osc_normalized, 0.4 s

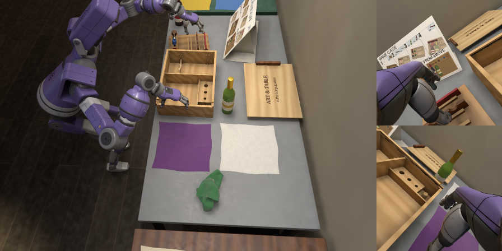R 514 -290 151, 0 0 -100, 100 0 0, 96, tips 15 -12 123, 21 106 124, 4 106 125, -13 107 122. L 673 245 147, 11 -2 -99, -99 11 -11, 69, tips 15 -10 125, 24 -102 125, 6 -84 125, -10 -40 66. Base. Camera 541 -1133 1202, 2 56 -83, 99 -10 -4

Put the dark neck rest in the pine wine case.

[0.000, 0.000, 0.000, 0.000, 0.000, 0.000, -1.00, 0.000, 0.000, 0.000, 0.000, 0.000, 0.000, 0.000, 0.000, 0.000, 0.000, 0.000, 0.000, 0.136, 0.245, -0.173, -0.004, -0.008, 0.055, -0.08, 0.001, -0.049, 0.000, 0.000, 0.000, 0.000, 0.000, 0.045, 0.000, 0.000, 0.000, 0.000, 0.000, 0.000, 0.000]
